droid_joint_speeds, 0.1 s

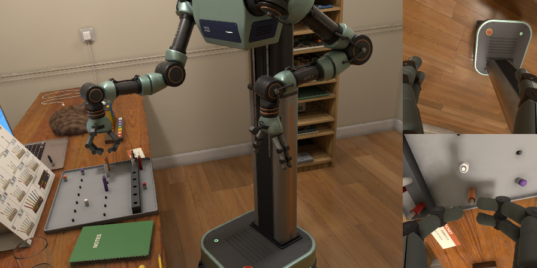R joints 25 -7 70 -6 -96 34, 549 -183 830, 0 0 -100, 85 -52 0, 16, tips 0 -17 130, 12 16 130, -12 16 131. L joints -57 14 141 8 -83 101, 131 261 840, 0 0 -100, 0 -100 0, 126, tips 0 75 145, 12 -74 147, -12 -74 147. Torso joints 788. Base. Camera 873 1112 1429, -46 -80 -40, -84 53 -9

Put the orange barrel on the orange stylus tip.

[0.03, 0.02, -0.35, 0.02, 0.32, 0.03, 0.87, 0.000, 0.000, 0.000, 0.000, 0.000, 0.000, 0.000, 0.000, 0.000, 0.00, 0.00, 0.00, 0.00, 0.00, 0.00, 0.00, 0.000, 0.000, 0.000, 0.000, 0.000, 0.000, 0.000, 0.000, 0.000, 0.000, 0.000, 0.000, 0.00]
